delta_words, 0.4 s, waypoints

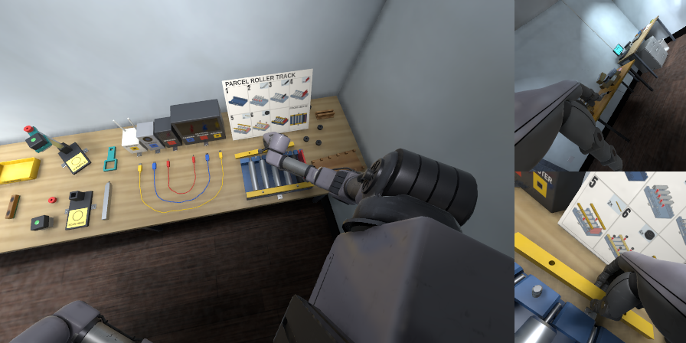R 56 903 494, 2 100 -7, -24 7 97, 18, tips 15 30 124, 22 63 125, 5 62 125, -11 40 63, -27 37 56. L -487 627 -348, 4 89 -45, 36 41 84, 96, tips 15 12 123, 26 -105 124, 5 -106 125, -16 -106 122, -40 -102 103. Base. Head -60 68. Camera 924, 0 93 37, 100 0 0

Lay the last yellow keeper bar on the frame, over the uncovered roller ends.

R right 3 up 74 near 4 cw 1 close 15t504534484i499482493m500482491r500500496l500500498 L right 0t500500500 B500500500
